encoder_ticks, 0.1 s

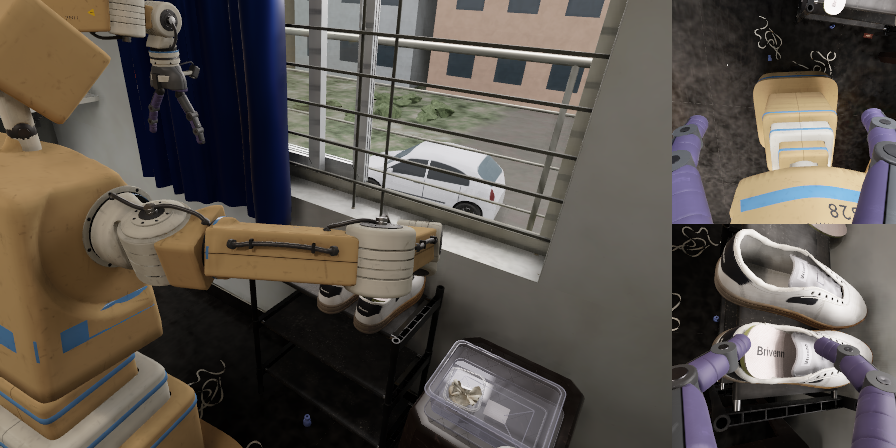R joints 109 73 -122 84 -30 29 116, 502 -429 663, 45 52 -72, 89 -18 42, 53, tips 0 -36 146, 0 34 146. L joints 166 -13 -141 72 -32 81 -81, 405 55 962, 0 0 -100, 0 -100 0, 126, tips 0 75 146, 0 -74 147. Torso joints 246. Base. Camera -280 -716 1268, 78 40 -48, 47 -88 3
3289,2879,661,2999,1709,2382,3367,53,0,-36,146,0,34,146,3938,1899,441,2864,1685,2974,1123,126,0,75,146,0,-74,147,246,0,0,2048

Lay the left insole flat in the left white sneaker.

3334,2855,656,3019,1619,2329,3392,72,0,-45,146,0,44,146,3937,1900,442,2864,1685,2973,1124,126,0,75,146,0,-74,147,246,0,0,2048
